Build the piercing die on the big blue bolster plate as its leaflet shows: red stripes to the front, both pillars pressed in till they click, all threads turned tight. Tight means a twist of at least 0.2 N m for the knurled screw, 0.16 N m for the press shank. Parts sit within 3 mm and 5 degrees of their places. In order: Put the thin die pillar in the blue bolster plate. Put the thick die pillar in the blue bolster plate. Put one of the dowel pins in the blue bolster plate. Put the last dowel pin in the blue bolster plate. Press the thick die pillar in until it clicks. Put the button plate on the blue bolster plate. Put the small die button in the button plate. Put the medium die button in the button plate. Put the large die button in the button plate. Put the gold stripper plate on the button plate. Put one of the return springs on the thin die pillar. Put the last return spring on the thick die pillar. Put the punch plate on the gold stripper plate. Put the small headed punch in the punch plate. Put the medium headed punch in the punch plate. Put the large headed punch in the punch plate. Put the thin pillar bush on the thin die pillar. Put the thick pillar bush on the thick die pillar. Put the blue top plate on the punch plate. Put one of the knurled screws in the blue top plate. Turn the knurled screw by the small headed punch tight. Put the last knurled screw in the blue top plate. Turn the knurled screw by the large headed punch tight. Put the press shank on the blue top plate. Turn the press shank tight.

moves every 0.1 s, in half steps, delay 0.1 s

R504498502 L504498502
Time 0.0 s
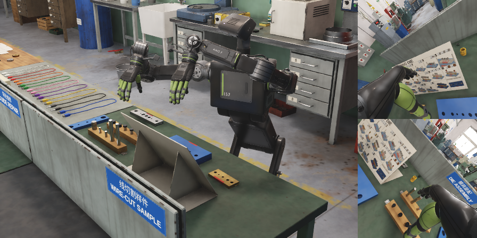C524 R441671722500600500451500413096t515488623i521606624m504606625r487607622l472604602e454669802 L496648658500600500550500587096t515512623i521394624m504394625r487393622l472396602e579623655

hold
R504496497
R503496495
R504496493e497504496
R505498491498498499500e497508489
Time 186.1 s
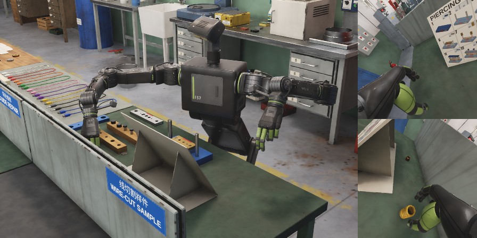C524 R407707653500600500514500401055t515512625i524582625m507582625r490540566l478539559e408658752 L575676603500600500548500588068t515495624i523412625m506411626r490460566l479461559e648653663

hold
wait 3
R499498502
R498498503 L500496504
hold
hold
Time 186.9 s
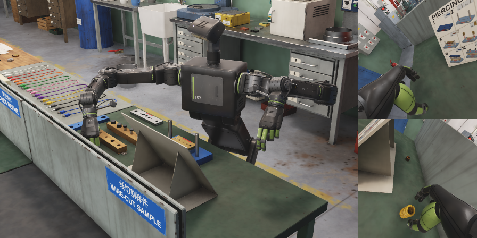C524 R406707653500600500514500401055t515512625i524582625m507582625r490540566l478539559e408658752 L575676603500600500547500588068t515495624i523412625m506411626r490460566l479461559e648653663

hold
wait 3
R502506501
R502514501
R502522501500498500500
R500528500
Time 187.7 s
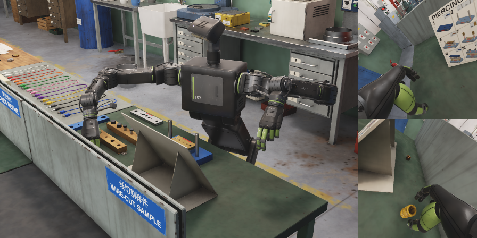C524 R407709653500600500514500401055t515512625i524582625m507582625r490540566l478539559e408659752 L575676603500600500547500588068t515495624i523412625m506411626r490460566l479461559e648653663

R500526500
R499522502
R501514503
R501508503
R499504502
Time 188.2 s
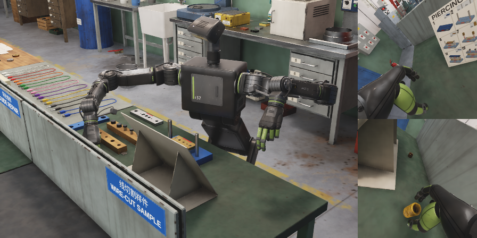C524 R407716653500600500515500401055t515512625i524582625m507582625r490540566l478539559e408661751 L575676603500600500547500588068t515495624i523412625m506411626r490460566l479461559e648653663

R499500502
hold
hold
Rt500507500i500495500m500495500
hold
Rt500507500i500495500m500495500
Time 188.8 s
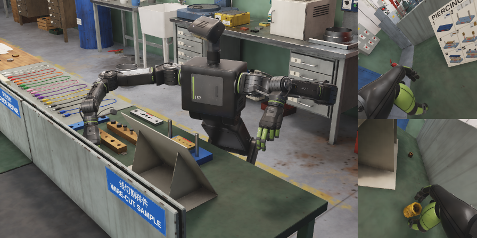C524 R407716653500600500515500401049t515515625i524579625m507579625r490540566l478539559e408661751 L575676603500600500547500588068t515495624i523412625m506411626r490460566l479461559e648653663

Rt500505500i500495500m500495500
Rt500505500i500495500m500495500
Rt500504500i500495500m500495500
Rt500505500i500495500m500495500
Rt500505500i500495500m500495500
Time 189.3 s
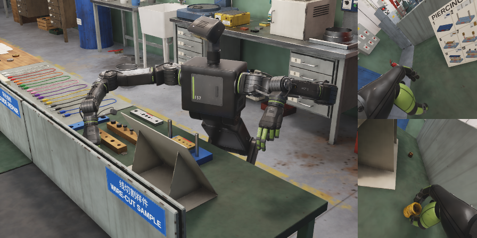C524 R407716653500600500515500401034t515523625i524571625m507572625r490540566l478539559e408661751 L575676603500600500547500588068t515495624i523412625m506411626r490460566l479461559e648653663

Rt500501499i500495500m500495500
Rt500504499i500498500m500499500
Rt500509498i499497499m499498499r500500499l500500499
Rt501514497i499496499m499497498r500500497l501500497
Rt501514497m500495498
Ri499494498m500494498r500500497l501501497
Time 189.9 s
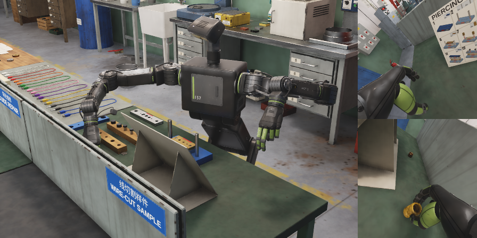C524 R407716653500600500515500401029t515525624i524569626m506569625r490540564l479539558e408661751 L575676603500600500547500588068t515495624i523412625m506411626r490460566l479461559e648653663

Ri499493498r500500497
Rl500500498
Rr500500497l500500498
R503484504
R505462507r500501497l500501498e498482503
R514440519e497474521
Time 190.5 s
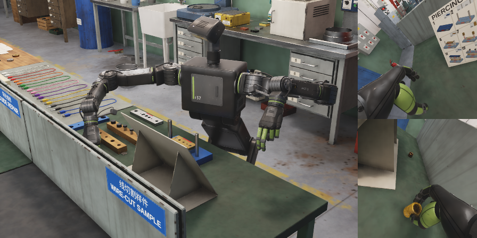C524 R407714653500600500515500401028t515525624i524569625m506569625r491540559l479540553e408660752 L575676603500600500547500588068t515495624i523412625m506411626r490460566l479461559e648653663

R530430542e497474546
R544430561r499501499l500501499e497476563
R554438571 L501498503
R560446572
R565452573r500501499l500500499
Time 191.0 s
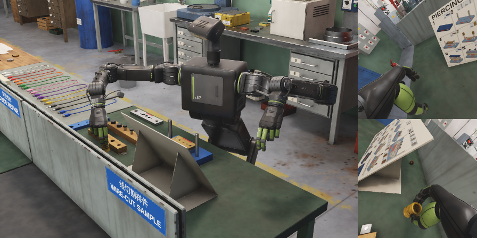C524 R417697667499600500515500401028t515525624i524569625m506569625r490541557l478542551e408654768 L575676603500600500547500588068t515495624i523412625m506411626r490460566l479461559e648653663

R570458571
R575462567
R582460562
R586462555
R591462546
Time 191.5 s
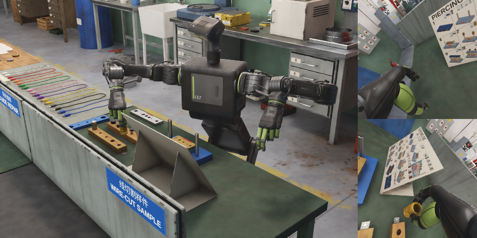C524 R435687683499600499515500401028t515525624i524569625m506569625r490542556l478542551e410654779 L575676603500600500547500588068t515495624i523412625m506411626r490460566l479461559e648653663

R594460536
R597460524e495468468
R598460513
R598458500
R598458488
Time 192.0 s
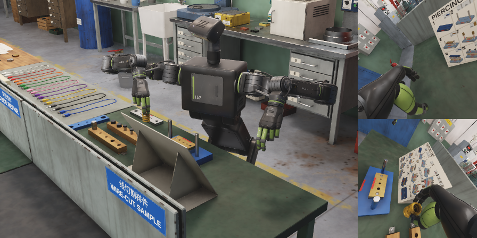C524 R464675691500600500515500401028t515525624i524569625m506569625r490542556l478542551e409644768 L575676603500600500547500588068t515495624i523412625m506411626r490460566l479461559e648653663

R596460476500500500500
R592462466
R590466458e541432393
R587470450e554434399
R584478444
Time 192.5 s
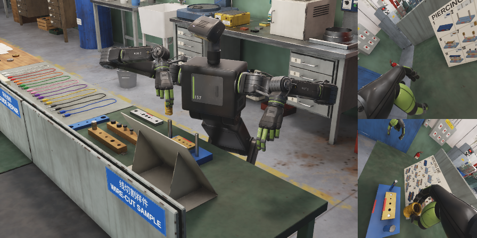C524 R489666682499600500515500401028t515525624i524569625m506569625r490542556l478542551e418626738 L575676603500600500547500588068t515495624i523412625m506411626r490460566l479461559e648653663

R581488440
R577504435
R571524434
R553540445498502499500
R534552464
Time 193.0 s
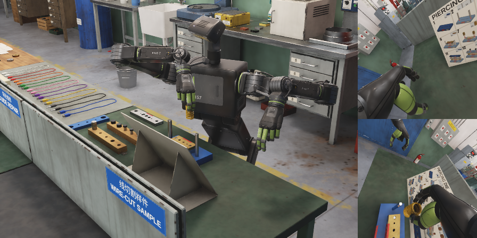C524 R510666666500600501515501401028t515525624i524569625m506569625r490542556l478542551e433621717 L575676603500600500547500588068t515495624i523412625m506411626r490460566l479461559e648653663

R517550482t500512497r500501500e516516472
R503538495
R499520502
hold
hold
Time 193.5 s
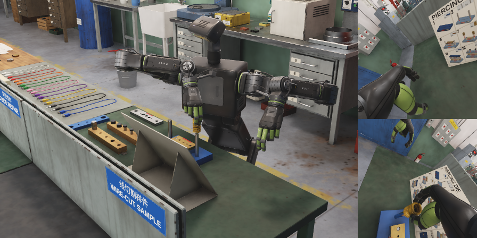C524 R515678660500600500514500401028t515525624i524569625m506569625r490543556l478542551e437625709 L575676603500600500547500588068t515495624i523412625m506411626r490460566l479461559e648653663

R499498502
hold
hold
hold
R496498503
hold
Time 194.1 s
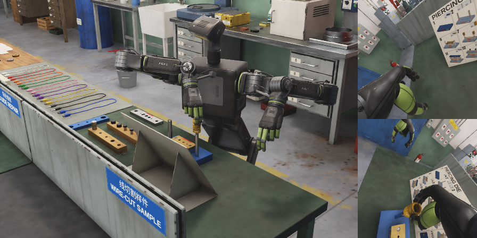C524 R515678660500600500514500401028t515525624i524569625m506569625r490543556l478542551e437625709 L575676603500600500547500588068t515495624i523412625m506411626r490460566l479461559e648653663

hold
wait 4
R498498503
R498502503
R500504504
R500504504
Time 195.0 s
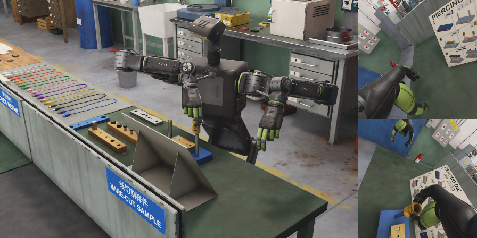C524 R514679660500600500514500401028t515525624i524569625m506569625r490543556l478542551e437625710 L575676603500600500547500588068t515495624i523412625m506411626r490460566l479461559e648653663

R499504502
R499506502
R499506502
R500506504
R500506504
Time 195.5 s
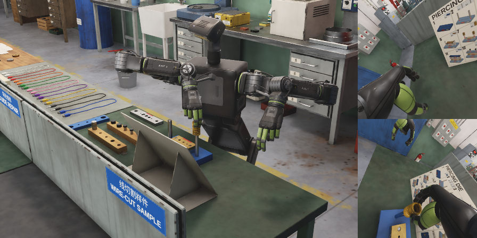C524 R514681660500600500514500401028t515525624i524569625m506569625r490543556l478542551e437626709 L575676603500600500547500588068t515495624i523412625m506411626r490460566l479461559e648653663

R500506504
R499504502
R499502502
hold
hold
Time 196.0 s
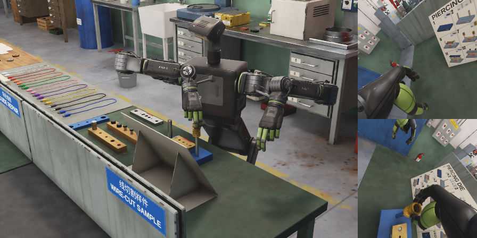C524 R515683660500600500514500401028t515525624i524569625m506569625r490543556l478542551e437627708 L575676603500600500547500588068t515495624i523412625m506411626r490460566l479461559e648653663

hold
R498508503
R498524503
R498538503
R499546502
R498550503
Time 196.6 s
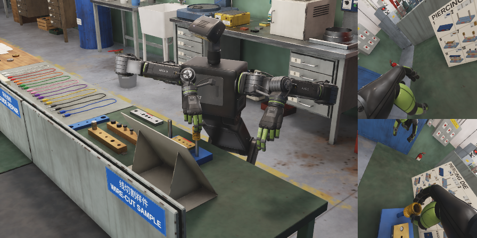C524 R514689660500600500514500401028t515525624i524569625m506569625r490543556l478542551e436632706 L575676603500600500547500588068t515495624i523412625m506411626r490460566l479461559e648653663

R500550504501500498500e502526488
R500550504e502528488
R498550503e502530488
R496542503e503524490
R498530503
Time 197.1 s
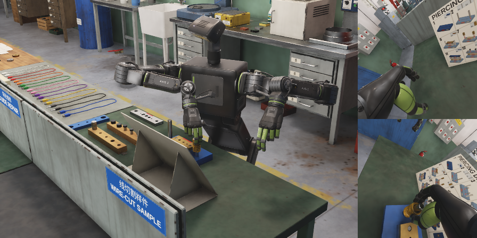C524 R514704660501600501514501401028t515525624i524569625m506569625r490543556l478542551e436639703 L575676603500600500547500588068t515495624i523412625m506411626r490460566l479461559e648653663

R501518503
R499510502
hold
R498500503
hold
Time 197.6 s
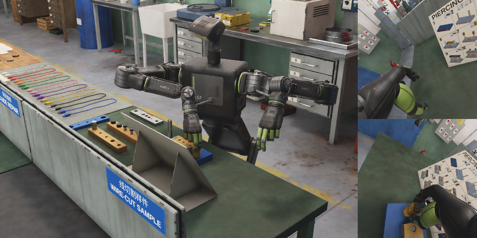C524 R515708660501600500514500401028t515525624i524568625m506569625r490543556l478542551e436641703 L575676603500600500547500588068t515495624i523412625m506411626r490460566l479461559e648653663

hold
R500498504
R500496504
hold
R503498504
hold
R501500503
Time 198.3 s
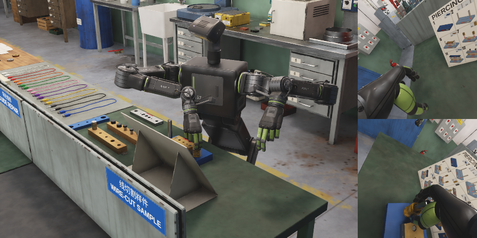C524 R515708661501600500514500401028t515525624i524568625m506569625r490543556l478542551e436641703 L575676603500600500547500588068t515495624i523412625m506411626r490460566l479461559e648653663

hold
R498500503
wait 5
Rt500506499i499497499m500497499
Rt500499500i500499500m500499500
Rt500498500i500502500m500502500
Rt500496500i500504500m500504500
Rt500492500i500509500m500509500r500499502l500499501
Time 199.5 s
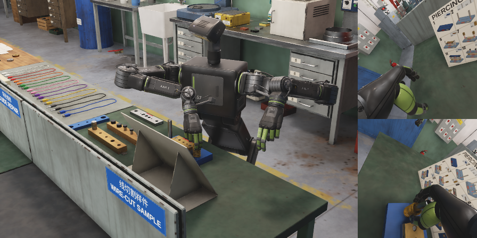C524 R515708661501600501514500401032t515523624i524570625m506570625r490543556l478542551e436642703 L575676603500600500547500588068t515495624i523412625m506411626r490460566l479461559e648653663

Rr500500504l501498505
Ri500504500m500504500r500499504l500499504
Rr500497504l501498504
Rr500498504l501499504
Rr500499505l501499504
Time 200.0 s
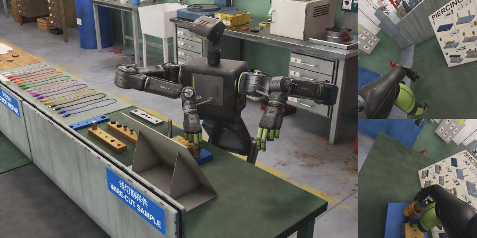C524 R515708661501600501514500401047t515516624i524578625m506578625r490540561l479539556e436642703 L575676603500600500547500588068t515495624i523412625m506411626r490460566l479461559e648653663

hold
hold
R501474503t500496500i500504500m500504500
R501446503
R498420503
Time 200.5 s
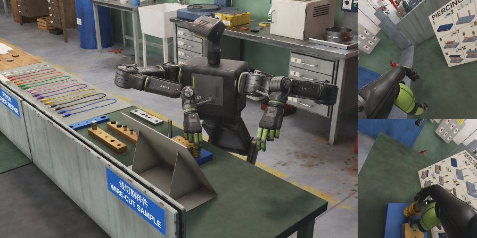C524 R515706661501600501514500401049t515515624i524579625m506579625r490540566l479539559e436640703 L575676603500600500547500588068t515495624i523412625m506411626r490460566l479461559e648653663

R489408508
R455430519e464462553
R419464530500502500500e438486575
R400488536500504500500e425510589
R395500537e430522596
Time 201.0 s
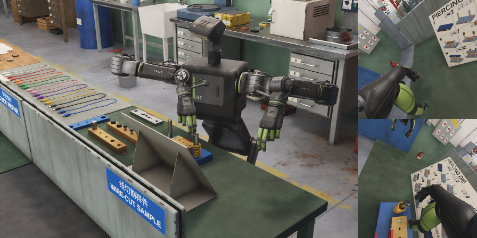C524 R503688665501600500513500401055t515512624i524582625m506582625r490540566l479539559e424632720 L575676603499600500547500588068t515495624i523412625m506411626r490460566l479461559e648653663

R397506537502502501500e436528602
R400508536502504501500e446530605
R400508536500504500500
R399508538
R396510538500502500500
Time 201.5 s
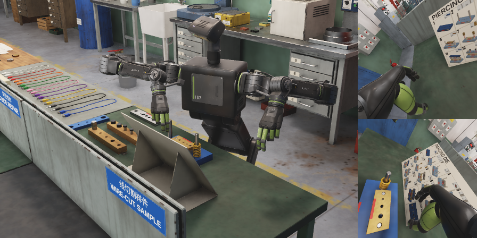C524 R474690674501600500510500401055t515512624i524582625m506582625r490540566l479539559e410642751 L575676603499600500547500588068t515495624i523412625m506411626r490460566l479461559e648653663

R397510537500504500500
R397508537
R400508536502504501500
R400508536
R398508535500502500500
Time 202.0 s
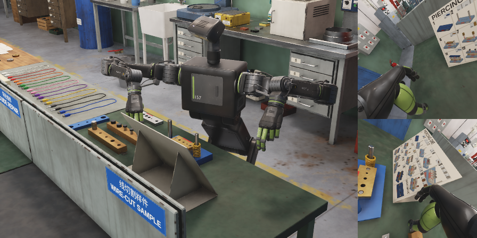C524 R446693684501600501507501400055t515512624i524582625m506582625r490540566l479539559e410652779 L575676603500600500547500588068t515495624i523412625m506411626r490460566l479461559e648653663

R398508535499504502500
R400508536
R398508535500502500500
R399508533500502500500
R399508533500504500500
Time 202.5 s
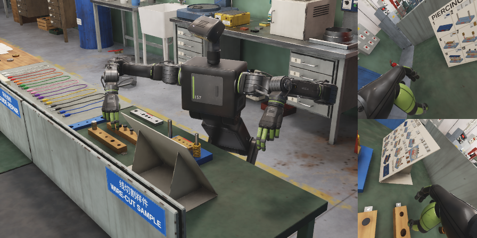C524 R418696694501600500504500400055t515512624i524582625m506582625r490540566l479539559e415657794 L575676603500600500547500588068t515495624i523412625m506411626r490460566l479461559e648653663

R398510535
R398510535499504502500
R399508533
R399508533501502503500
R399510533501504503500
